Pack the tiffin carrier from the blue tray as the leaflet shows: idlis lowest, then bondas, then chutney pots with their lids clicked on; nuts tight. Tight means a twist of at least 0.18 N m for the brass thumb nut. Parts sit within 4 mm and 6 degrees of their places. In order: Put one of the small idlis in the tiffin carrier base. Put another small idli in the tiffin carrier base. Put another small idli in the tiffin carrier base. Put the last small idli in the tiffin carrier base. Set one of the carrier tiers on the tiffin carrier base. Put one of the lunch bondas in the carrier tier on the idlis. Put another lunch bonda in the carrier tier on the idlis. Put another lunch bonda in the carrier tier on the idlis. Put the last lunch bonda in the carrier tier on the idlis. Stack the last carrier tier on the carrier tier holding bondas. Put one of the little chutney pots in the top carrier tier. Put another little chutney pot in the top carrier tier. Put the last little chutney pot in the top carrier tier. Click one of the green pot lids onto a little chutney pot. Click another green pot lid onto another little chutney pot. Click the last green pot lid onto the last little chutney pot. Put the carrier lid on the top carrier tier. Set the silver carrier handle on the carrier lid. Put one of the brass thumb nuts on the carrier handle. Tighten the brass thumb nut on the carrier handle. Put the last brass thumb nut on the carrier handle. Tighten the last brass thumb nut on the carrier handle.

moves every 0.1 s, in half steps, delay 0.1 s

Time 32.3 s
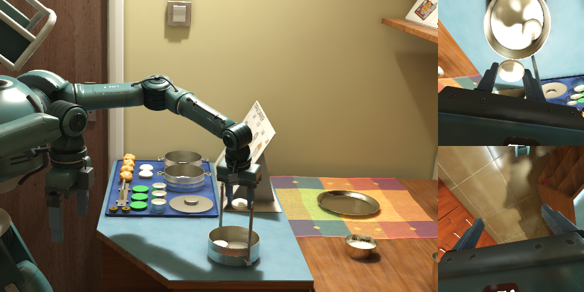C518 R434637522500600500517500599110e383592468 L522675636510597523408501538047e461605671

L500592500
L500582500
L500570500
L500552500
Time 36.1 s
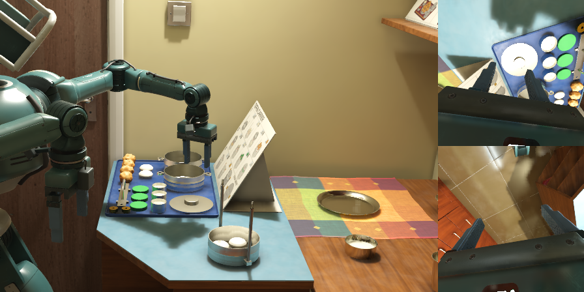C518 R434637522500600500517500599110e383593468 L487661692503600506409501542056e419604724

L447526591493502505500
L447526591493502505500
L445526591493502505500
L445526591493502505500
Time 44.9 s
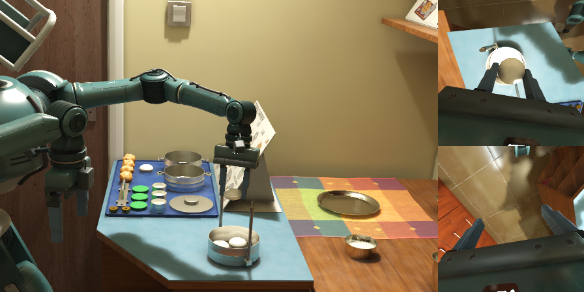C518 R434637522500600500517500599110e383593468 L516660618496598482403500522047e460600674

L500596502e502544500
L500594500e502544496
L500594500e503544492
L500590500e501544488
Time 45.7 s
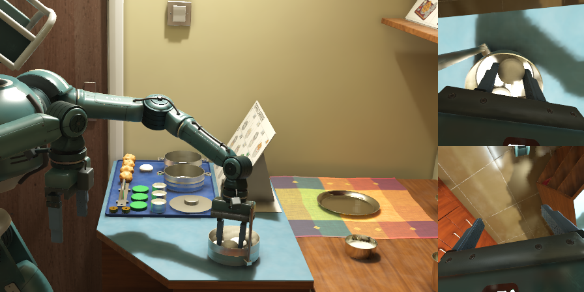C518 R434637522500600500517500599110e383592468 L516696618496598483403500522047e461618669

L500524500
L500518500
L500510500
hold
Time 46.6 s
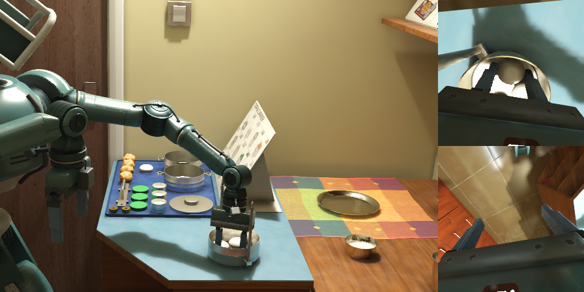C518 R434637522500600500517500599110e383592468 L516700618496598483403500522056e461620668

hold
hold
L500476500
L500448500
L500416500
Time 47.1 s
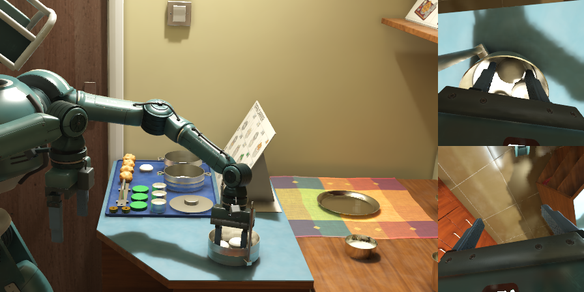C518 R434637522500600500517500599110e383592468 L516695618496598483403500522056e461617670

L498400500e499442522
L499392506500502500500e495436523
L494394515500504498500
L484406536500510498500
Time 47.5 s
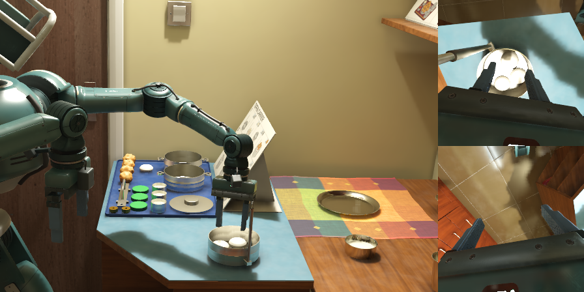C518 R434637522500600500517500599110e383593468 L516673619497598482403501524056e460605676

L475416561502516496500
L467428577503520494500
L463432581503522494500
L464440583503522494500
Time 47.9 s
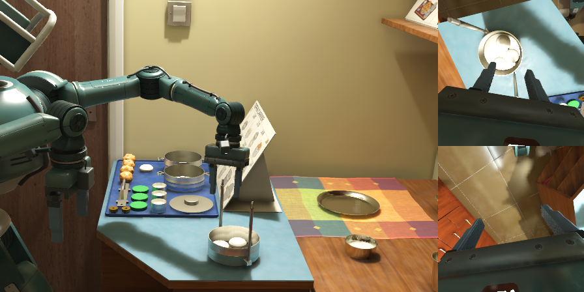C518 R434637522500600500517500599110e383593468 L509656634499599484407505537056e453597692

L462450589503524494500e449480577
L459474596503524496500e441488578
L456496600503522496500
L456514600503522496500
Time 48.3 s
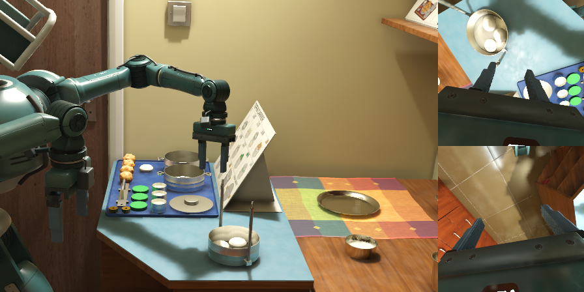C518 R434637522500600500517500599110e383593468 L500650654502599487415509552056e440595708

L456520600503522494500
L456524600503522496500
L458526600505522495500
L457526598505522495500
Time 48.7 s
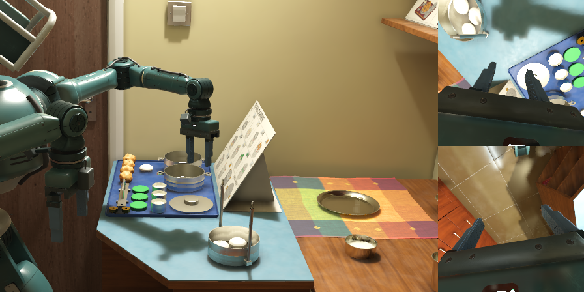C518 R434637522500600500517500599110e383593468 L490655675505599489425511565056e424602721

L456526600505522495500
L456526600503522496500
L455526598503520496500
L455524598505520495500
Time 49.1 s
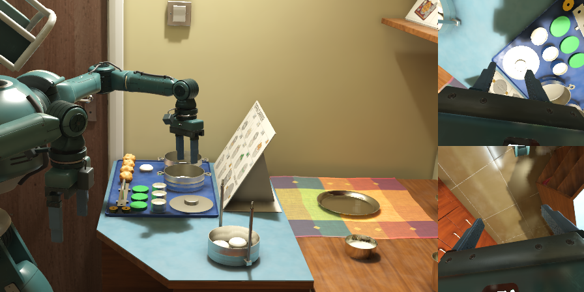C518 R434637522500600500517500599110e383593468 L480660696507599491437512577056e407608729

L458524600505522495500
L458524600505522495500
L457526598505522495500e430530506
L457526598505522495500e432530504
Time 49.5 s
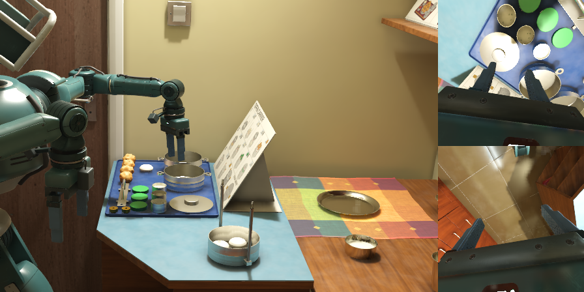C518 R434637522500600500517500599110e383592468 L471665717510599493450511586056e391613732

L457526598505522495500
L456526600507522495500
L456524600507522495500
L456524600507522495500
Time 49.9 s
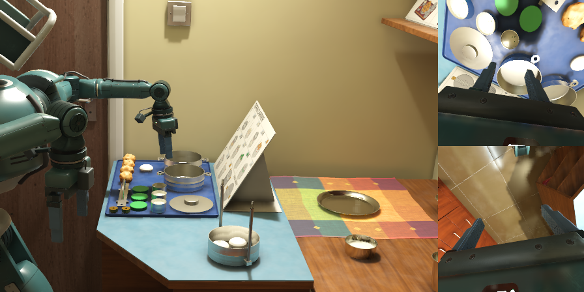C518 R434637522500600500517500599110e383592468 L461671738513599496465508593056e379617732

L455524598505522495500
L457524598505522495500e477514497
L457526598508522497500
L457526598508522497500
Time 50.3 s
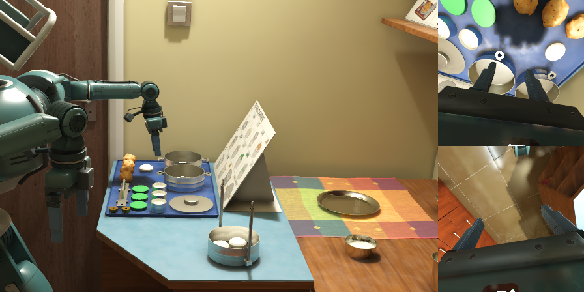C518 R434637522500600500517500599110e383593468 L451676759515599498481505598056e374619731

L459524594508520497500
L465526579508518497500
L473528562506514497500
L484526538504508498500
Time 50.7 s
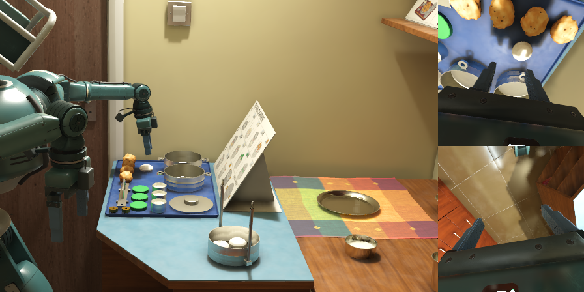C518 R434637522500600500517500599110e383593468 L443682776517598500494501600056e374620731

L492522521
L497512508502502500500
hold
hold
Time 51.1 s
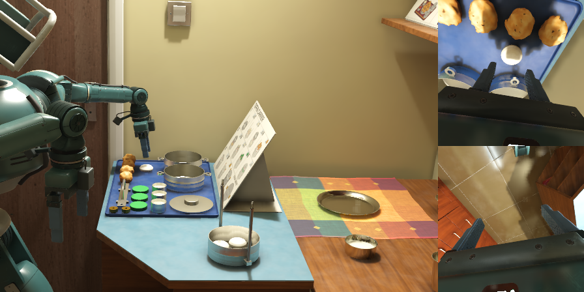C518 R434637522500600500517500599110e383593468 L442685779518598501496500600056e375620731

L500524500500500500503e502512498
L502550500
L502560500
L500554500
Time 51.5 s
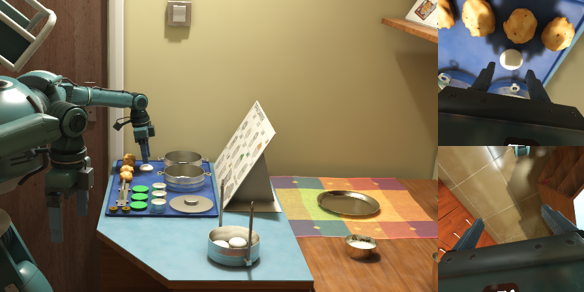C518 R434637522500600500517500599110e383593468 L442693779518598501496500600059e377622731

L500542500
L500530500
hold
L500504498
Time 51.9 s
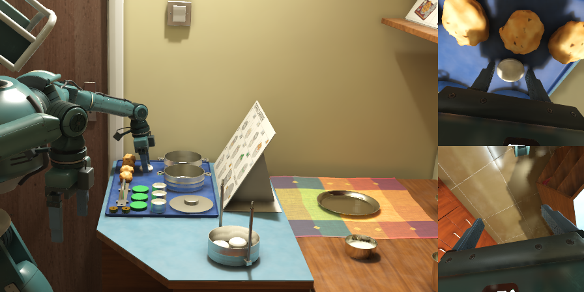C518 R434637522500600500517500599110e383593468 L442700779518598501496500600059e379623731

hold
L500500500
L500500500500500500497
L500500500
hold
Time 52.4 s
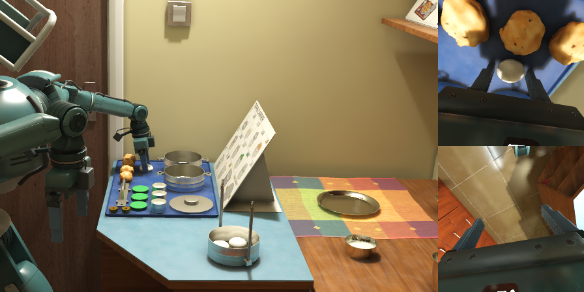C518 R434637522500600500517500599110e383593468 L442700779518598501496500600056e379623731

L500500500500500500497
hold
L500500500500500500497
hold
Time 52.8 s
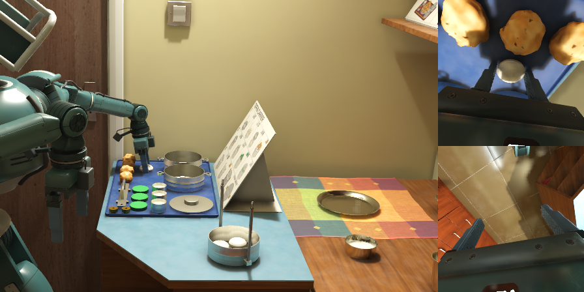C518 R434637522500600500517500599110e383593468 L442700779518598501496500600050e379623731

L500500500500500500497
hold
L500500500500500500497
hold
L500500500500500500497
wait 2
L500476500500500500497
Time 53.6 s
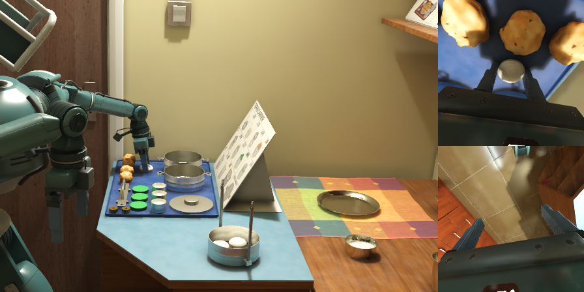C518 R434637522500600500517500599110e383593468 L442700779518598501496500600047e379623731

L502448498
L505422489
L513410476500502500500
L528426448500504500500e482494498
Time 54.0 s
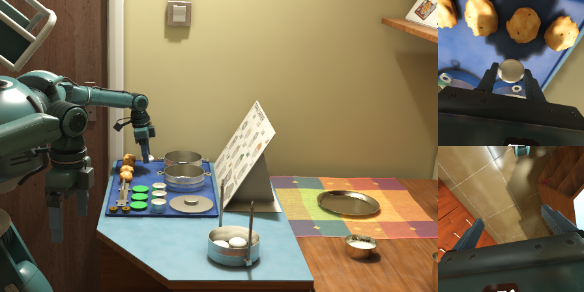C518 R434637522500600500517500599110e383593468 L443685776518598501497500600047e374620731

L543450420500504500500e494498501
L553466405500506500500e500498500
L553472403500508500500
L553472403498506500500
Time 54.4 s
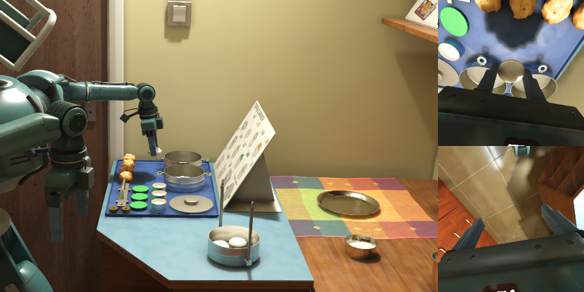C518 R434637522500600500517500599110e383592468 L454676758518598501501499600047e374619731

L552472401498506500500
L551474403498506500500
L551474403500508500500
L553472403500508500500
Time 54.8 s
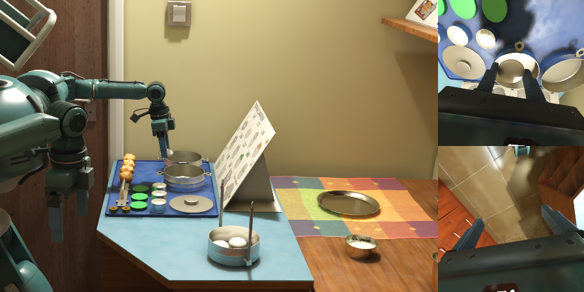C518 R434637522500600500517500599110e383592468 L465671738518598500506499600047e380616732

L552472401498506500500
L551472403498506500500
L553472403500506500500
L553472405500506500500
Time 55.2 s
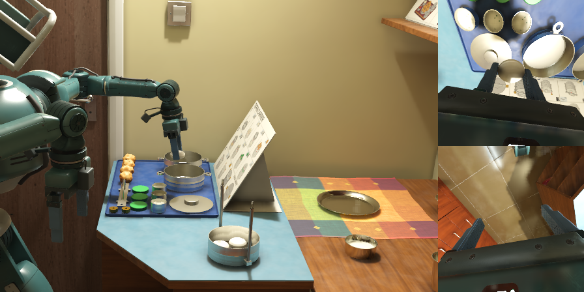C518 R434637522500600500517500599110e383592468 L477665717517598499510500599047e393612732

L553472403498506500500
L551472403498508500500
L551472403500508500500
L553472403500506500500e581468468
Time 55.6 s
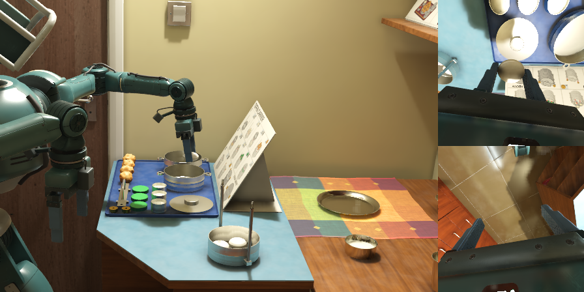C518 R434637522500600500517500599110e383592468 L488658696517599498515500599047e410607728

L553474403500506500500e580464462
L553472403500506498500e577464456
L551472403498506500500
L551472403498506500500
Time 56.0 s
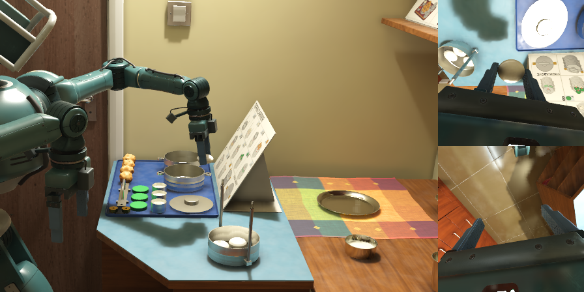C518 R434637522500600500517500599110e383593468 L500653676517599496519500598047e428600719

L551474403500506498500
L552476401500508498500
L553482403500508500500
L552490401500506500500e562480416
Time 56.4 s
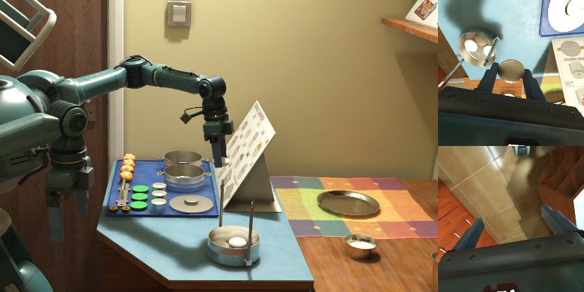C518 R434637522500600500517500599110e383593468 L511648655516599496525500597047e444595704

L552496401500506498500
L553498403500506498500
L551500405498506498500
L544506418500506498500
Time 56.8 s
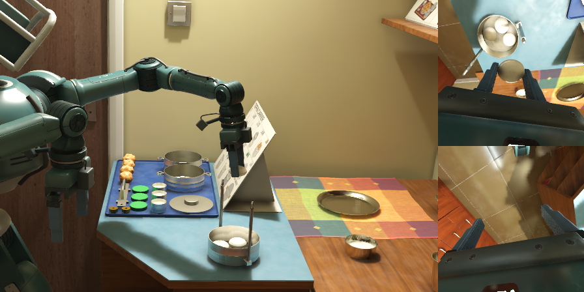C518 R434637522500600500517500599110e383593468 L523647634516599495529501596047e455594684

L536512435500504498500
L525516457
L513518478
L505512491
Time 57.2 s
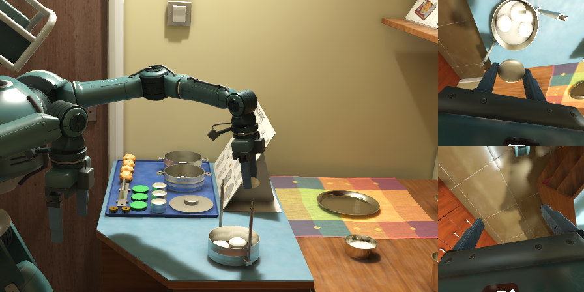C518 R434637522500600500517500599110e383593468 L528650624517598494530500595047e460596673

L502504498500502500500
hold
hold
L500522500
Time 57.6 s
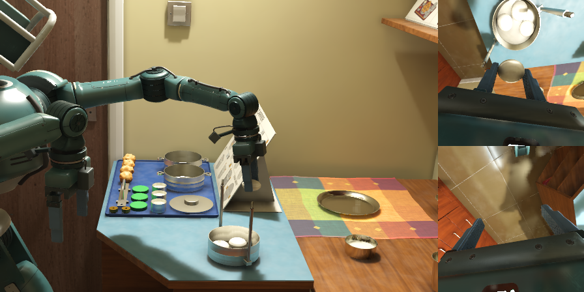C518 R434637522500600500517500599110e383593468 L529651624516598494531500595047e460597673

L500546502e502514502
L500572502e502522502
L500588500
L498598500
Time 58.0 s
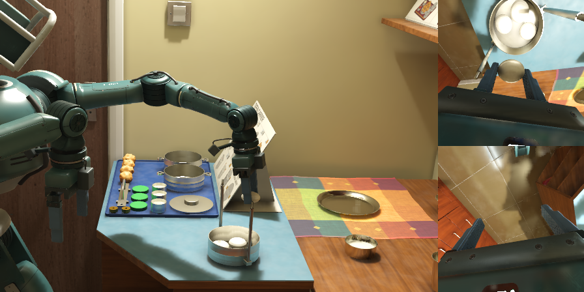C518 R434637522500600500517500599110e383593468 L529665624516598494531500595047e461602673

L500596500
L500592500
L500590500
L500582500e500538486
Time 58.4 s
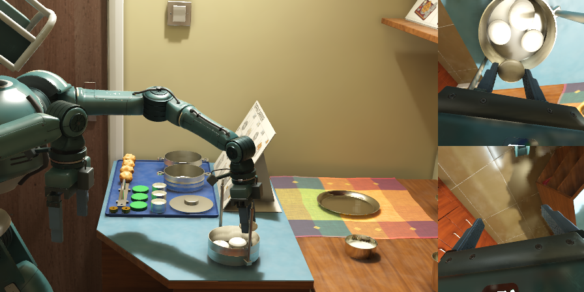C518 R434637522500600500517500599110e383593468 L529685624516598494531500595047e461613671

L500572500
L500552500
L500538500
L500524500
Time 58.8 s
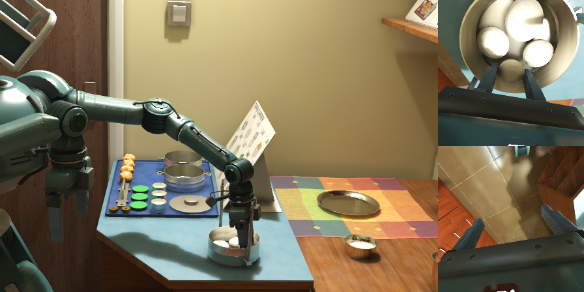C518 R434637522500600500517500599110e383593468 L529697624516598494531500595047e461619668

L500518500
L500510500
hold
hold
L500500500
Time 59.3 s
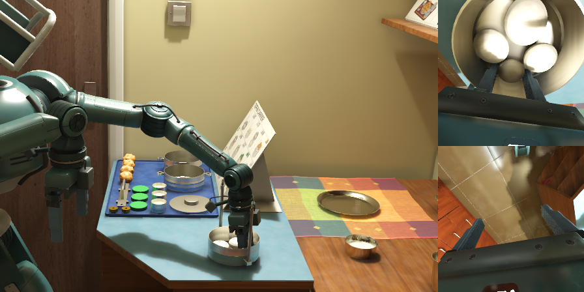C518 R434637522500600500517500599110e383593468 L529699624517598494531500595047e461621667

hold
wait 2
L500500500500500500509
hold
hold
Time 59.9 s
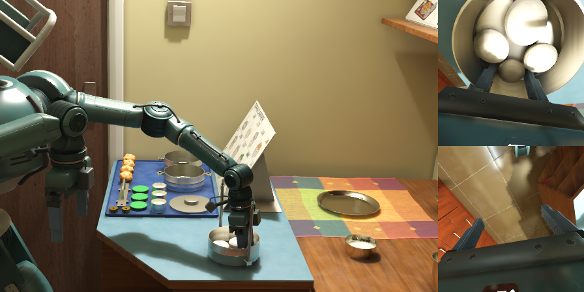C518 R434637522500600500517500599110e383593468 L529699624517598494531500595056e461621667

hold
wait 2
L500478500
L500454500
L500424500
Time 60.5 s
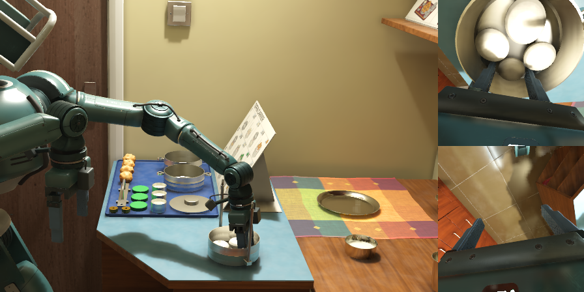C518 R434637522500600500517500599110e383593468 L529695624517598494531500595056e461618669

L500404500
L500392500e500442518
L500392500e495438513
L500392500
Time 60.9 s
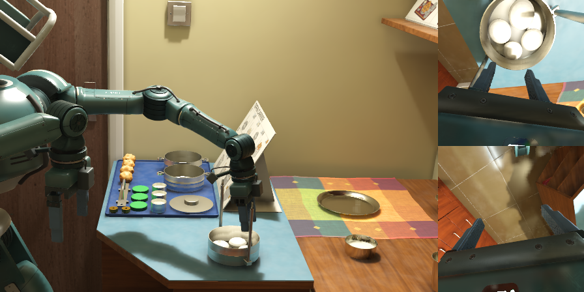C518 R434637522500600500517500599110e383592468 L529673624517598494531500595056e461606673

L498394502
L492400515500502502500
L480416537500504502500
L466448565502506502500
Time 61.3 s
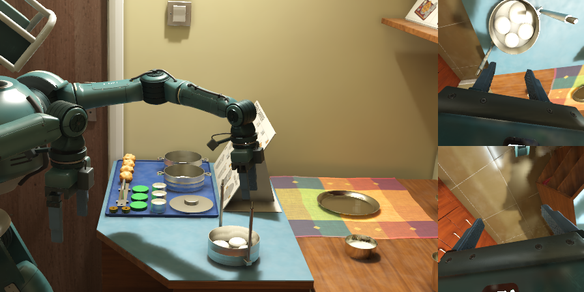C518 R434637522500600500517500599110e383593468 L526652627516598494532500595056e459597677

L454480586502508504500e464482587
L449496597503508506500
L449500597503508506500
L449504597502510504500
